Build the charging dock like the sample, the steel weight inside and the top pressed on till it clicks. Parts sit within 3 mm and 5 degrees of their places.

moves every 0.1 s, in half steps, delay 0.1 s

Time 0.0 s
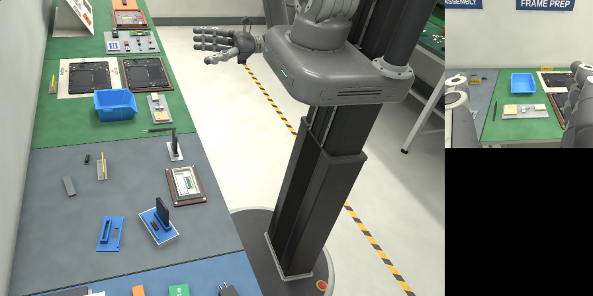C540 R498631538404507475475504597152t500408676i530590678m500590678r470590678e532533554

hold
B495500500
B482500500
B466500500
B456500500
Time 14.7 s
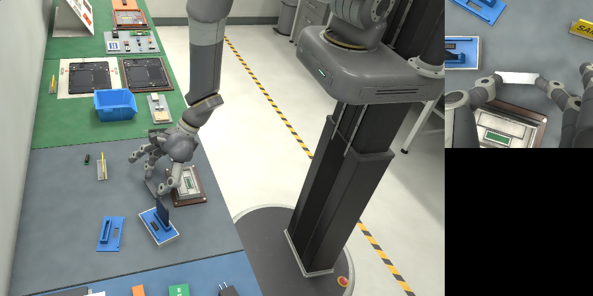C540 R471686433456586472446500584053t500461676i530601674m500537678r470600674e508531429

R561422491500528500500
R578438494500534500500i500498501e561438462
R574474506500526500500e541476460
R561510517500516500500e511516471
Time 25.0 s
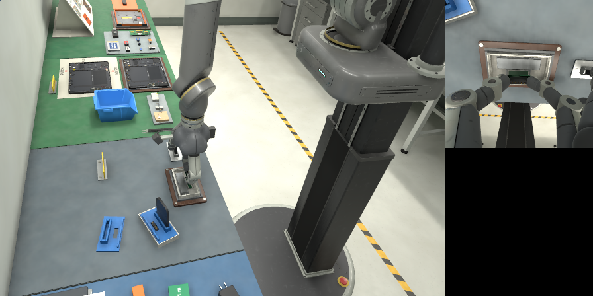C540 R495682439500600500470500595027t500473675i530614665m500523678r470614665e508515447

hold
R500502500503502501500
R500506500
R499510498
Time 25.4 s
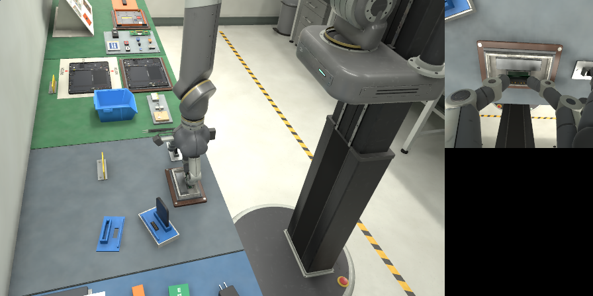C540 R495683439499600500470500595027t500473675i530614665m500523678r470614665e508516446

R499512498
R500512500
R500510500
R500508500
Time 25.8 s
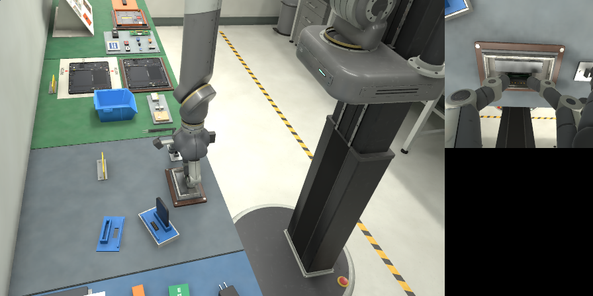C540 R495685439499600501471499596027t500473675i530614665m500523678r470614665e507518444

R500506500
hold
hold
hold
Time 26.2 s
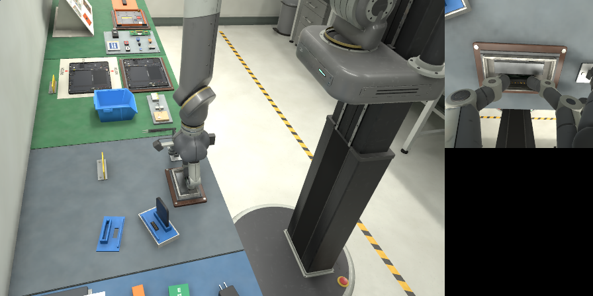C540 R495687439499600501471499596027t500473675i530614665m500523678r470614665e507519443

Rt500501500m500499500
Rt500501500m500499500
Rt500498500m500501500
Rt500497500m500503500
Rt500496500m500504500
Rt500498500
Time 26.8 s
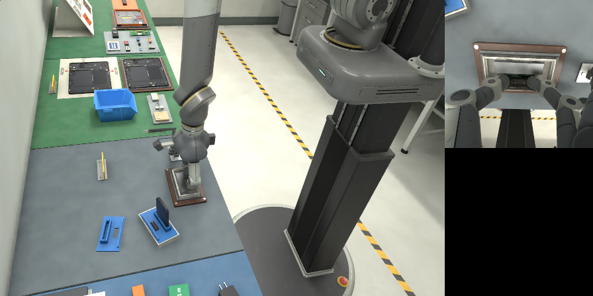C540 R495687439499600501471499596029t500472676i530614665m500524678r470614665e507519443

hold
Rt500501500m500503500
R500492500
R500480500
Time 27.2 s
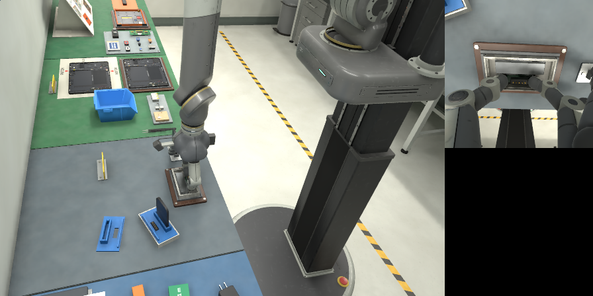C540 R495687439499600501471499596033t500470676i530614665m500526678r470614665e507519443

R497464499501502502500t500492500i500504497m500509500r500504497
R494446496501502504500t500484500i500507495m500517500r500507495
R480432479500504511500t500480500i500508494m500520500r500508494
R462426458497508522500i500506495m500514500r500506495
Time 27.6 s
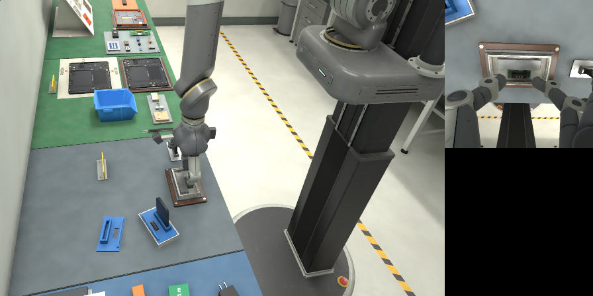C540 R494679439498600501472498596047t500464676i530618663m500535678r470618663e511512444

R448434442495512529500i500503497
R438454433494514532500t500495500r500502498
R434472432494514532500i500503497
R425484427495512534500e559526397
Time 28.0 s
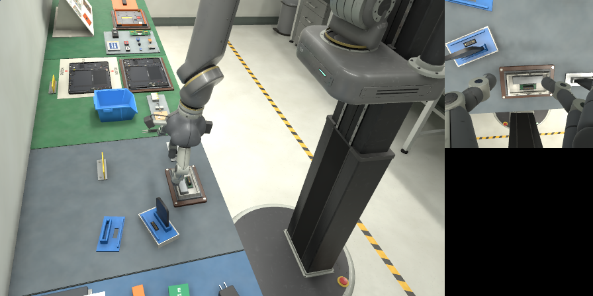C540 R483665427478598499480497598075t500450676i530621660m500549678r470624658e524502430

R418494419494512536500
R414508414492510532500
R414522414494508525500i500504496
R419542420496506518500
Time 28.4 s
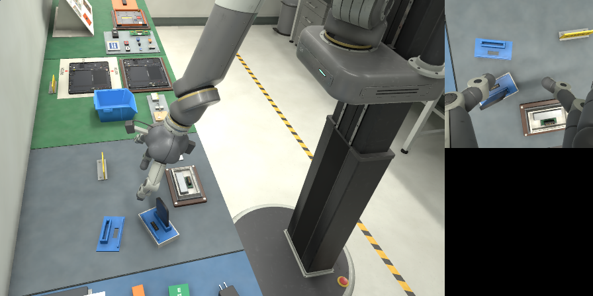C540 R466663410456590496490499599076t500449676i530622659m500549678r470624657e535510410

R428556428
R445566447
R465568466
R482556485
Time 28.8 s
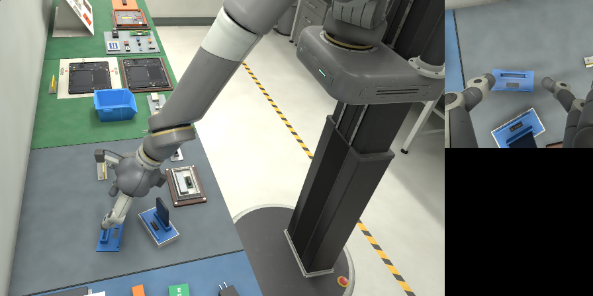C540 R451672395449586496493500600077t500449676i530622659m500549678r470624657e534528400

R494538496
R501518502
R501506502
hold
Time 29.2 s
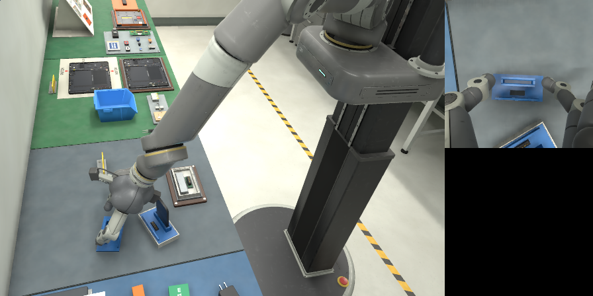C540 R448682392449586496492500600077t500449676i530622659m500549678r470624657e532537398

hold
R500508500
R500516500
R498522501
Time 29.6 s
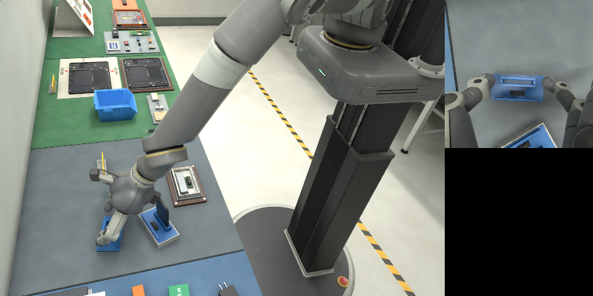C540 R448684392449586496492500600077t500449676i530622659m500549678r470624657e532538398

R498524501t500503500i500503497m500497500
R500522500i500502498m500495500r500499501
R500514500t500503500i500503497m500497500r500501500
R500506500t500504500i500503497m500495500r500499501
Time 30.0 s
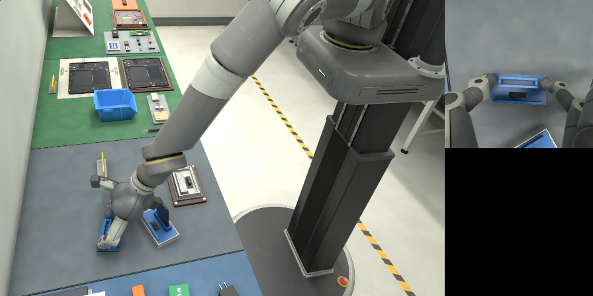C540 R448689392449586496492500600072t500451676i530621660m500546678r470624657e531543398

Rt500501500i500505496m500501500r500500499
Ri500503497m500501500
Rt500504500i500503497m500496500
Rt500505500
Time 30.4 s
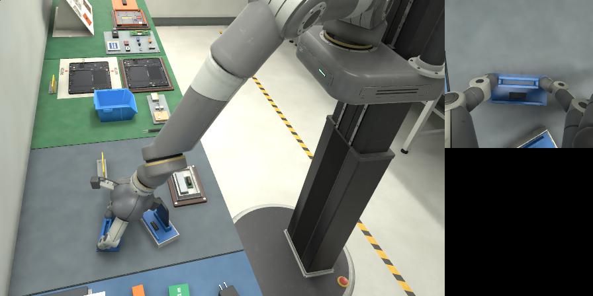C540 R448689392449586496492500600069t500452676i530623658m500545678r470621660e531543398

Rm500495500
Rt500501500m500499500
Rt500503499i500499501m500494499r500504496
Rt500507499i500493506m500488498r500501499
Rt500510498m500484497r500497503
Ri500492506r500494504
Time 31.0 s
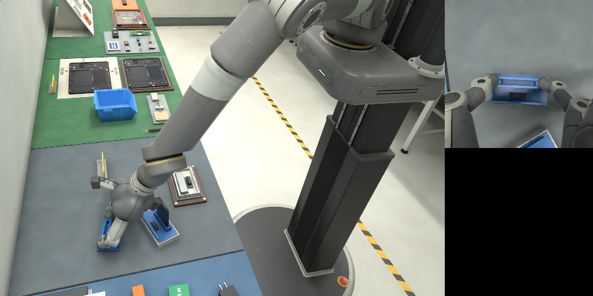C540 R448689392449586496492500600063t500455676i530623659m500541678r470618663e531543398

Rt500511498i500492506m500484497r500494504
Ri500492506r500493505
Ri500492505r500492505
R500498500i500492505r500492505
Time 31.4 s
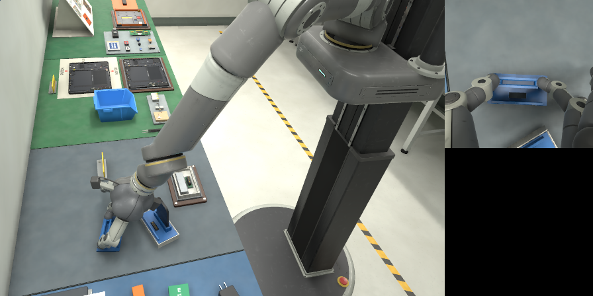C540 R448689392449586496492500600061t500456675i530613666m500541678r470611668e531543398

R500486500i500492505
R503470501i500492505r500494504
R512444509i500492504r500495503
R523422517499498503500e522422509
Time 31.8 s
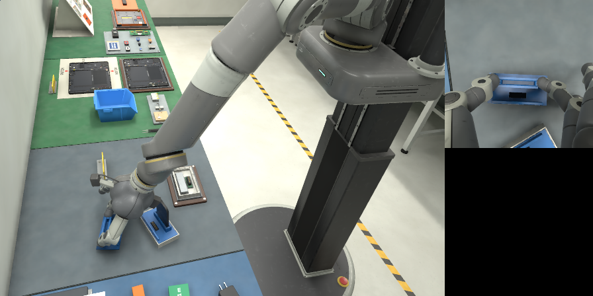C540 R448686392449586496492500600061t500456675i530603673m500541678r470604672e531540398

R541414532501494502500r500499500e527408516
R559420547500490500500i500496501r500499500e526404525
R572432559499490498500
R582450569501488497500i500498501r500497501
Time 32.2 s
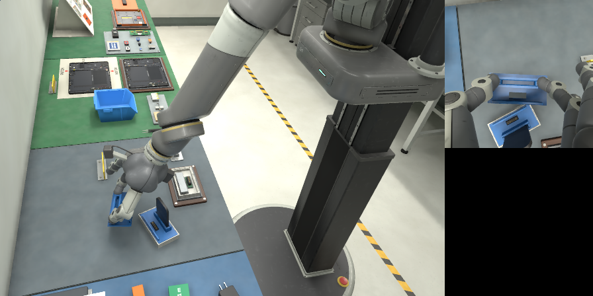C540 R456668399448585493488500599061t500456675i530597675m500541678r470600674e537521402

R585468574502488499500
R587484578500488500500r500496501e506466523
R582504581499488498500r500497501e491490516
R576524583499488498500e472516510
